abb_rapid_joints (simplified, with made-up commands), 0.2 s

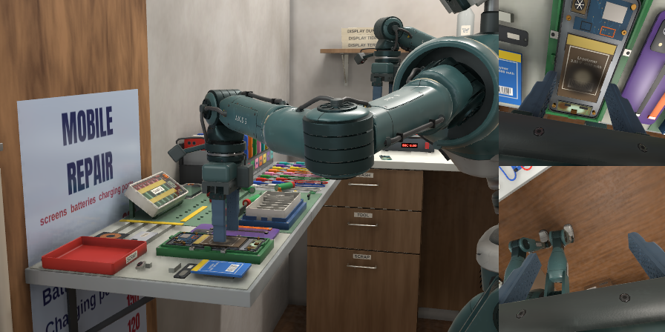R joints 101 78 -76 119 -75 110 -136, 346 -348 1101, 1 0 -100, 0 -100 0, 110. L joints 41 79 -40 115 83 -94 48, 373 387 944, 0 0 -100, 26 -96 0, 62. Torso joints 401. Base. Camera -188 1239 1230, 51 -84 -17, -86 -52 -1
T_ROB_R: MoveAbsJ [101.5,78.1,-75.7,119.1,-75.2,110.3,-136.0], v10, fine, tool0;
T_ROB_R: g_MoveTo 110.0;
T_ROB_L: MoveAbsJ [40.9,78.8,-40.3,115.3,82.7,-94.4,47.7], v10, fine, tool0;
T_ROB_L: g_MoveTo 61.5;
Set_torso [400.7];
Set_base [0.0,0.0,0.0];

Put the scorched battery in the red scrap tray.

T_ROB_L: MoveAbsJ [40.5,78.8,-40.5,115.3,82.4,-93.9,47.7], v20, fine, tool0;
